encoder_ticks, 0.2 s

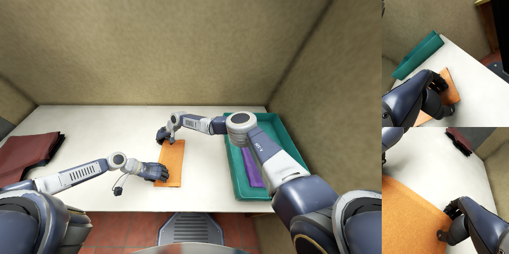R joints -13 70 -105 34 118 -42 -53, 515 151 17, -1 -10 -100, 8 99 -10, 39, tips 14 19 124, 21 74 125, 4 73 125, -12 72 122, -28 74 109. L joints 77 67 -130 100 111 -40 -87, 299 161 19, 0 -13 -99, 2 99 -13, 42, tips 15 -15 124, 21 -73 125, 4 -73 125, -13 -73 121, -27 -78 110. Torso joints 640. Base. Head 0 52. Camera 107 2 695, 62 0 -79, 0 -100 0
1899,2842,854,2435,3387,1571,1450,39,14,19,124,21,74,125,4,73,125,-12,72,122,-28,74,109,2919,2813,564,3187,3306,1594,1057,42,15,-15,124,21,-73,125,4,-73,125,-13,-73,121,-27,-78,110,640,0,0,2048,2049,2636

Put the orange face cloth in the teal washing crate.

1901,2844,850,2435,3382,1562,1450,30,15,23,124,21,69,125,4,68,125,-12,66,122,-28,68,109,2926,2794,568,3172,3319,1582,1031,23,15,-19,124,21,-68,125,4,-68,125,-13,-68,121,-27,-75,110,639,0,0,2048,2049,2636
